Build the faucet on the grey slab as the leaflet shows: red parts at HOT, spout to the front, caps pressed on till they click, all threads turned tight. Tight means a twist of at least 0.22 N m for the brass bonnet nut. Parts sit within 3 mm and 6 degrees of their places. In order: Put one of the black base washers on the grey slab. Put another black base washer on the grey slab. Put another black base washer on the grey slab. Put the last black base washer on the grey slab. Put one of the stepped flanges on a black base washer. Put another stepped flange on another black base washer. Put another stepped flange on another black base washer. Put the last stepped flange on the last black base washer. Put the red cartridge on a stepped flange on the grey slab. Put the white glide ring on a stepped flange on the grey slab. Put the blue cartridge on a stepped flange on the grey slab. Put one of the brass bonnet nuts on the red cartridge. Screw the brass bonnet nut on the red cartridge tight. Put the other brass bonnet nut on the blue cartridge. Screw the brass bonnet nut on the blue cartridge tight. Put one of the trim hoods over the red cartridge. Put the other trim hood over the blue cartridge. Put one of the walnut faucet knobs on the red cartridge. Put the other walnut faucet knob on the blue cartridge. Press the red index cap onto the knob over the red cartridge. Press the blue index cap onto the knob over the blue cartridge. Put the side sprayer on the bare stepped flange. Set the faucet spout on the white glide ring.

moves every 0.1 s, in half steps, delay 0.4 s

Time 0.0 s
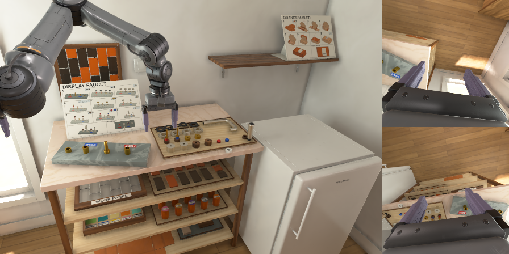C528 R475617460500600500406500467094e407517471 L327625448500600500406500467094e268513428

hold
R500496500 L500494500
R500482500e500482500 L500482500e500482500
R500466500e500464500 L500468500e501466502
R501454502e500456500 L501454502e500456500
R500448500e497454499 L500448500e499452496
R499452498e497454499 L500452500e499454496
R500458500e500458500 L500458500e500458500
R500462500e500460500 L500460500e500460500
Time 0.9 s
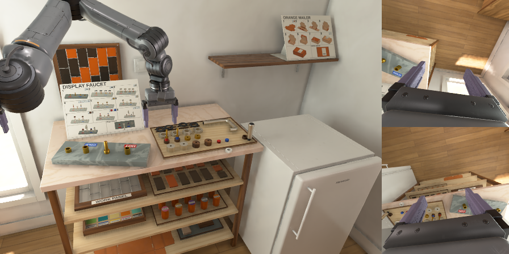C528 R475612460500600500406500467094e407513471 L327620448500600500406500467094e268509427

R500464500e501462502 L500464500e501462502
R500476500e503470503 L500476500e502470506
hold
hold
hold
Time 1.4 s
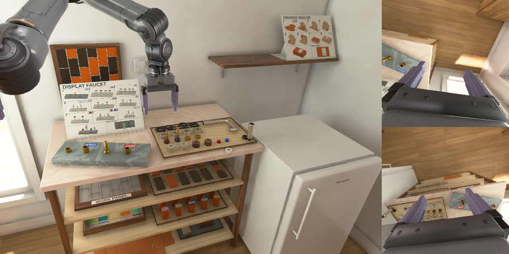C528 R475598460500600500406500467094e407500470 L327606448500600500406500467094e267496427

L500498500
hold
R494502502
R475514508504500501500
R455528517508500504500
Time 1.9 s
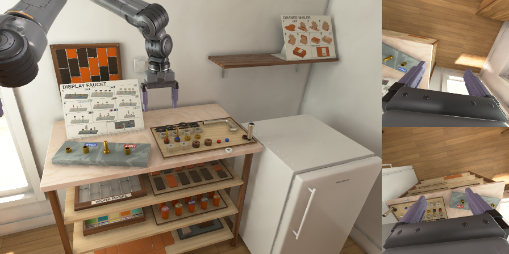C528 R475596460500600500406500467094e407497471 L327605448500600500406500467094e268493428

R434540524510500505500
R424546530512500504500
R418550532514500504500
R416552533514500504500
R416550533515500506500
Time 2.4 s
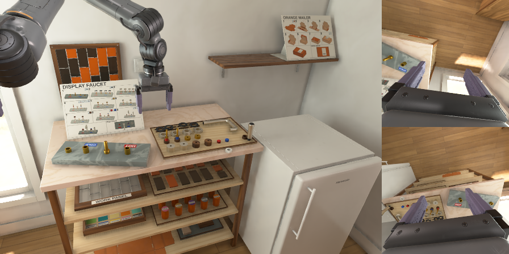C528 R468601462498600504406500467094e405497472 L327605448500600500406500467094e268493427

R414550533515500506500
R416550533513500506500
R415550531513500506500
R415550531514500504500
R414552533515500506500
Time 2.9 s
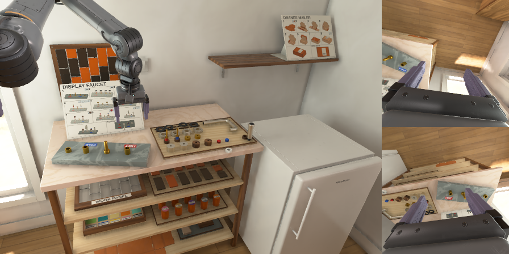C528 R447614471495599516406500467094e394501474 L327604448500600500406500467094e268493427

R416552533515500506500
R418550532514500504500
R415548531515500506500
R417548530515500506500
R426544530512500504500
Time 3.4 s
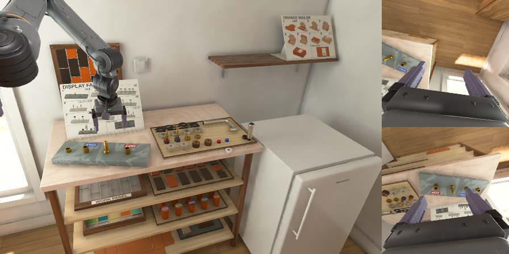C528 R421630481490595530406500467094e383508476 L327604448500600500406500467094e268493427

R434538524510500503500
R451528519508500504500
R468518513505500502500
R486508507
hold
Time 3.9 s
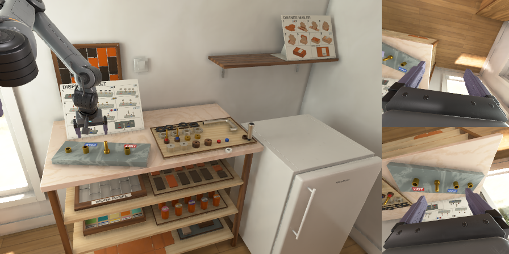C528 R399643489486590541405500467094e368518476 L327604448500600500406500467094e268493427

hold
hold
hold
hold
B501497499
B503492497
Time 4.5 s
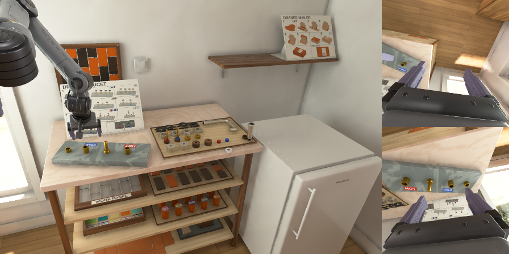C528 R393647492485588544405500467094e362522475 L327604448500600500406500467094e268493427

B506487494
B508482492
B509477491
B511472489
B513468487
B514464486
B516460484
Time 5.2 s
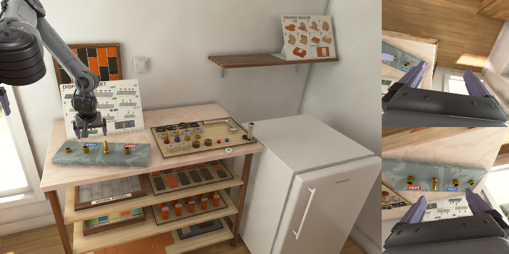C528 R399647495485588544405500469094e368521478 L333604452500600500405500469094e273493433

B517456482
B519452481
B520449480
B521446478
B522443477
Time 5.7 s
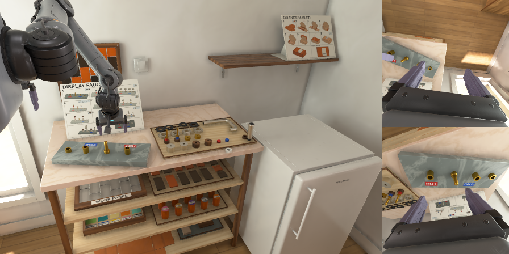C528 R418647503487588545404500473094e389522490 L350604463500600500404500473094e292493449

B523441476
B524439475
B525436474
B525434474
B525433473
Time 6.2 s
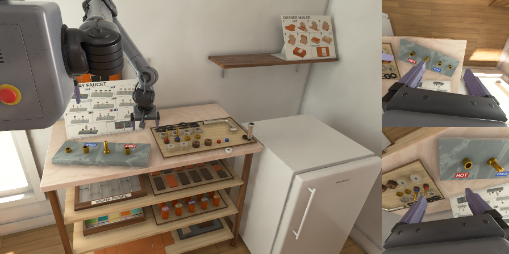C528 R452647516491588546402500481094e423522505 L381604482500600500402500481094e323493473

B526433473
B526433473
B526433473
B526433473
B526434473
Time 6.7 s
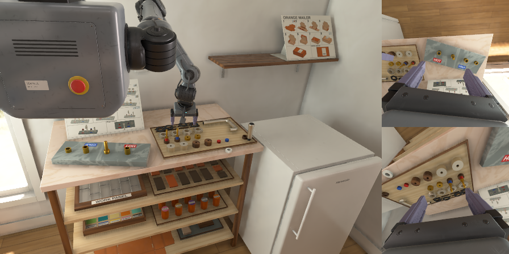C528 R501647529496588546400500492094e467522520 L426604503500600500400500492094e363493498

B525435473
B524436474
B524437475
B523440476
B522443477
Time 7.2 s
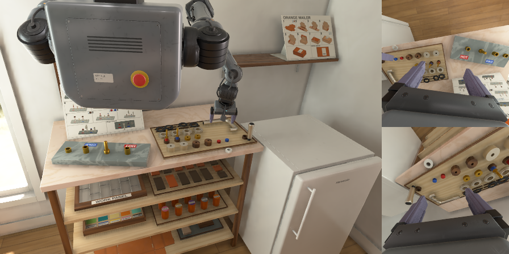C528 R548647537501588547400500503094e513522531 L471604519500600500400500502094e408493520

B522445478
B521448479
B519452480
B517455482
B516459484
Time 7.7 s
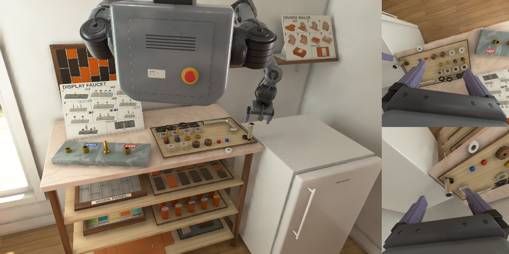C528 R592647539506588546401500512094e557522537 L514604528500600500401500512094e451493536

B515463485
B513468487
B511472489
B509476490
B508481492
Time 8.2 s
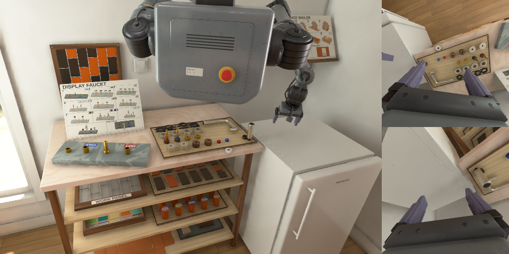C528 R626647538509588546402500520094e591522539 L547604533500600500402500519094e485493546

B506486494
B504491496
hold
hold
hold
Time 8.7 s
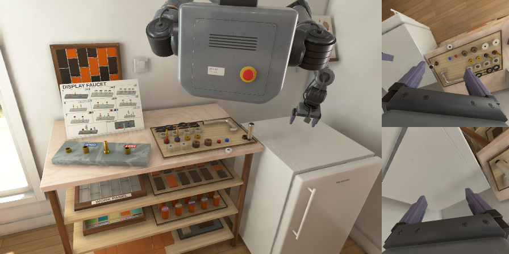C528 R646647536511588545403500524094e610522538 L566604535500600500403500523094e505493550

hold
hold
hold
hold
hold
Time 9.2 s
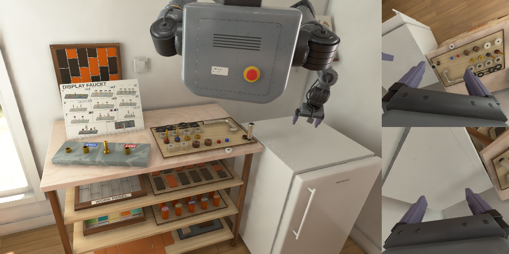C528 R648647536511589545403500524094e613521538 L569604535500600500403500524094e508493550

L501500502499494498500
L499500504499488496500
L498498507497480497500
L497498510496472495500
L496500514496466493500e469522526
L495500516496458493500e464526529
L492500520493450492500e457530529
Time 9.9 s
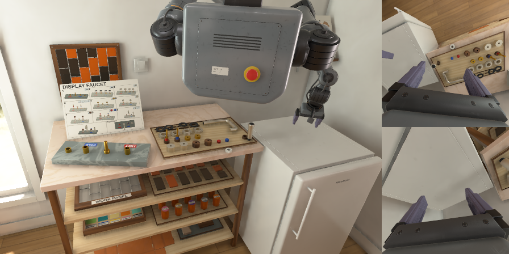C528 R648647536511589545403500524094e613521538 L569604535502600499402502520094e507493551

L491502522491444492500e451532529
L486504528489438493500e446536529
L481506532487432492500e440540529
L476510534487426492500e433544527
L470514536485422494500e430552524
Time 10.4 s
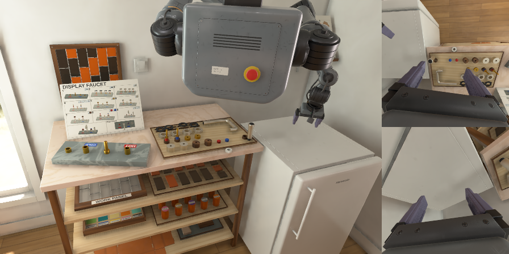C528 R648647536511588545403500524094e613521538 L568604539508600497401507488094e498499558

L462518538482416496500e426556519
L455522541480412498500e422558514
L448528539481410500500e418558509
L441534537479408501500e416560501
L434536537479406501500e415562493
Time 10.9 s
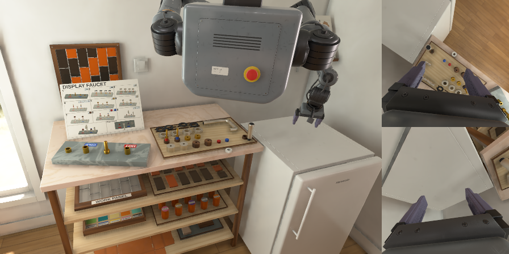C528 R648647536511588545403500524094e613522538 L563606547518598493430508429094e480511566

L427540533480404503500e419560485
L419542530479404505500e416556478
L413544523479406507500e423550471
L407546517480408509500e424546464
L405546513482408510500e427542459
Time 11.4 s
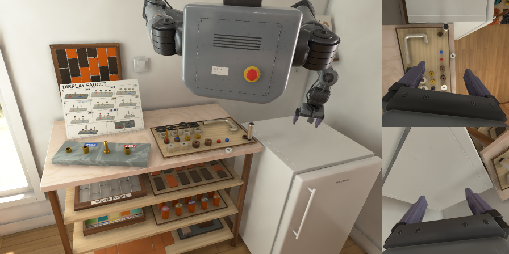C528 R648647536511588545403500524094e613522538 L547615559526596494518489402094e458528567

L403546508485412511500e430542456
L403540501487416511500e435534452
L403538495487420511500e441526450
L406536492489424512500e448516454
L411532488492430513500e453516455
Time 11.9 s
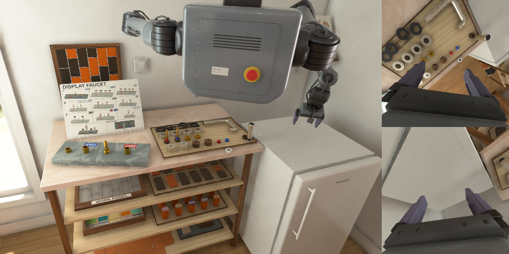C528 R648647536511588545403500524094e613522538 L524626565524597498584478451094e435542558

L415526487494438513500
L423522484495444510500
L431520483495450510500
L440516485497458510500
L451510487499466509500
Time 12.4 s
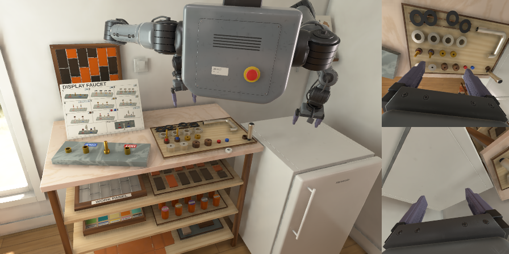C528 R648647536511589545403500524094e613522538 L495638564512599501593488534094e419549545

L462508488498474507500
L473506490499482504500
L484504495499490504500
hold
hold
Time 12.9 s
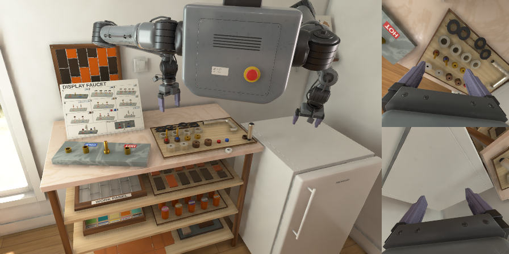C528 R648647536511589545403500524094e613522538 L477642560503600500570498572094e411549535

L500500500500500500500
hold
L500498500
L501494516500488500500
L502488537500476500472
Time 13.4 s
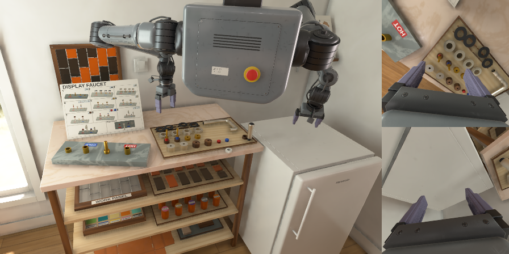C528 R648647536511588545403500524094e613522538 L473643559500600500563500578094e410549533

L505492553500468500500
L505500559500464500500
L505510559500464500500
L505518558500464500500
L505530551502464499500
L505540545502464499500
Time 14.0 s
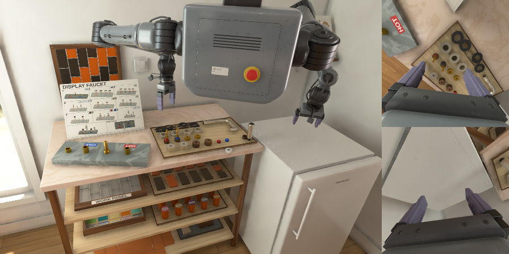C528 R648647536511588545403500524094e613521538 L473642564500600500553500585094e412549536

L502548535500464500500
L501554527500464500500
L503558520500464500500
L503560514500464500500
L502560512502464499500
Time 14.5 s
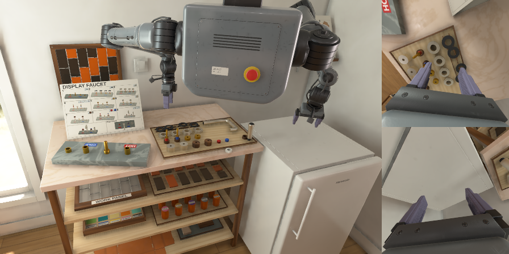C528 R648647536511589545403500524094e613522538 L475648581500600500516500599066e418553543

L500560513503464501500
L500560513501466502500
L502558512500468500500
L501554508502478499500
L501546504
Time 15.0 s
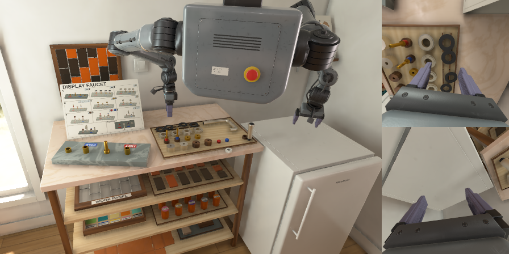C528 R648647536511588545403500524094e613521538 L475665586501600500481501598066e424561547

L501528502
hold
hold
hold
L497508499
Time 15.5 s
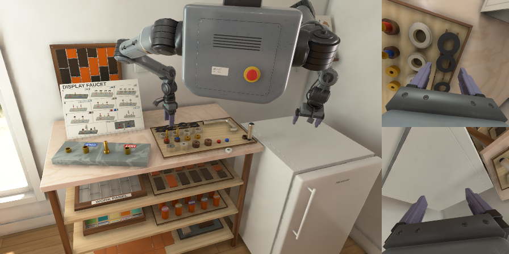C528 R648647536511589545403500524094e613521538 L475680589500600500459500591066e430569548

L495518498
L495522498
L498516501
L500508500
hold
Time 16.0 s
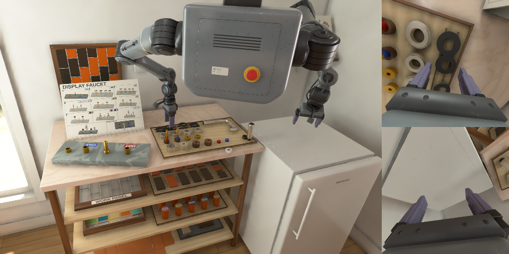C528 R648647536511588545403500524094e613522538 L475682589500600501459500591066e430570548

hold
hold
L500502500
L500504500
L500506500
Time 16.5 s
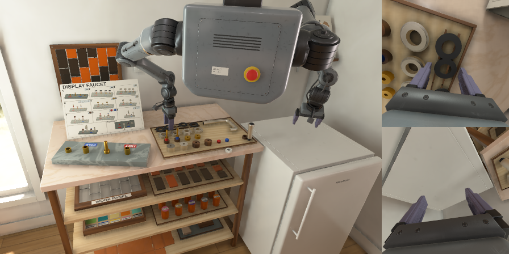C528 R648647536511589545403500524094e613521538 L475686589500600500459500591066e431572548

L501506502
L501504502
L500502500
hold
L500500500
hold
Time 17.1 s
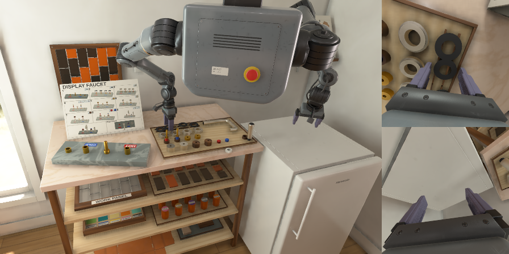C528 R648647536511589545403500524094e613522538 L475687589500600500459500591066e432572548

L500500500498500501460
L500500500498500501460
L501500502500500500460
L500500500
L500500500500500500460
L500500500500500500490
L500500500500500500490
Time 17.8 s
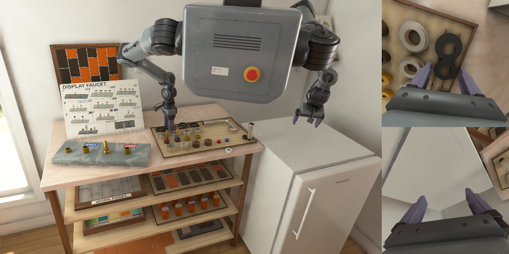C528 R648647536511588545403500524094e613522538 L475687589500600500459500591065e432573548

L500500500500500500490
hold
hold
hold
hold
hold
L500500500500500500515
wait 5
L500498500
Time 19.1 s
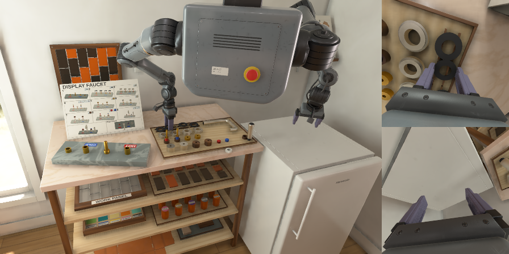C528 R648647536511589545403500524094e613522538 L475687589500600500459500591057e432573548

L500496500
L498496501500506500500
L498498501500520500500
L499500498500530500500
L502500499499534498500e502490506
L500500500499534498500
L501500502500532500500
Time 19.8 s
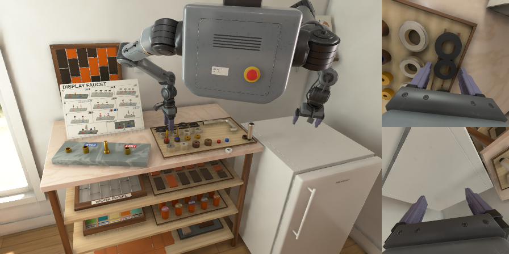C528 R648647536511589545403500524094e613522538 L475686589500600500461500592066e432572548

L499502498500524500460
L500502500500512500460
L500502500500502500460
L501502502500500500460
L500500500500500500490
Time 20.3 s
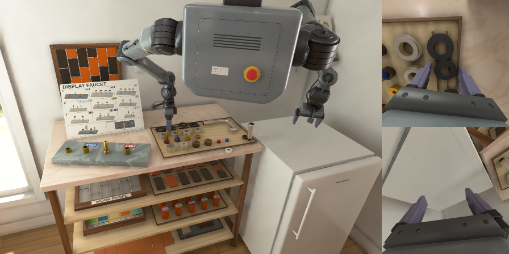C528 R648647536511588545403500524094e613521538 L474686589500600500488501599066e432570550

L500500500500500500490
L500500500500500500490
L500500500500500500490
hold
hold
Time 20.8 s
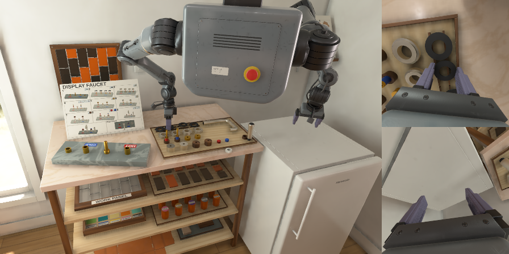C528 R648647536511588545403500524094e613521538 L475687589500600499496501600050e433570550

hold
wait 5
L497474497500498500500
L487448494500494500500
L464438481500488500500
L443442462500484500500
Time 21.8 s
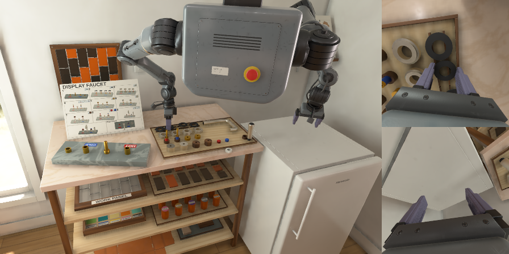C528 R648647536511588545403500524094e613521538 L475687589500600499496501600050e433570550

L424458450500484500500
L411478444498484501500
L408492441498482501500
L410498442500482500500
L409500442500482500500
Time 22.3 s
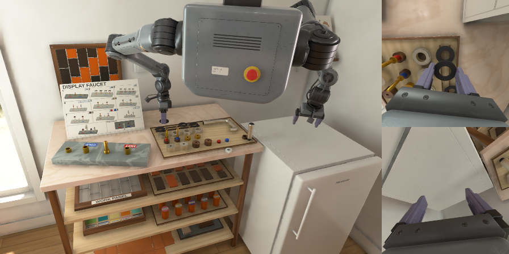C528 R648647536511589545403500524094e613521538 L465673583500600500486500599050e422563544

L406498441500482500500
L408496441500482500500
L409498442500482500500
L409498442500484500500
L409498442500484500500
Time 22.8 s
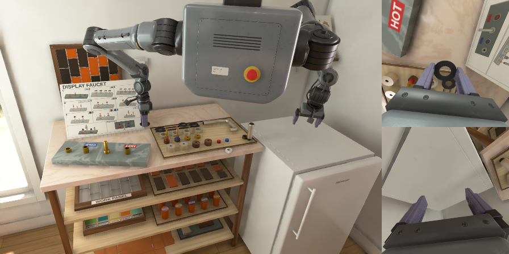C528 R648647536511589545403500524094e613521538 L439671567500600500469500595050e406554525

L409498442500482500500
Re500500500 L409498442500482500500e487470449
L409496442500482500500
L409496442500482500500
L406498441500482500500
